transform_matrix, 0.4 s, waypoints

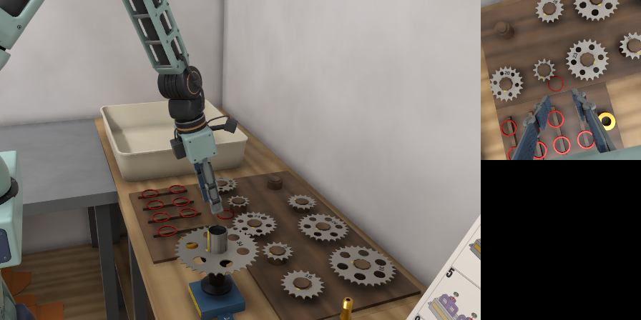R 479 127 62, 24 0 -97, -1 -100 0, 49. Base. Camera 171 -753 574, 36 84 -41, 93 -38 3
matrix: 0.971 -0.007 0.241 0.479 -0.007 -1.000 -0.002 0.127 0.241 0.001 -0.971 0.062; gripper: 0.049
base: 0.000 0.000 0.000

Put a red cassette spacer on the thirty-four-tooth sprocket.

matrix: 0.964 0.112 0.240 0.490 0.109 -0.994 0.027 0.128 0.241 0.000 -0.970 0.071
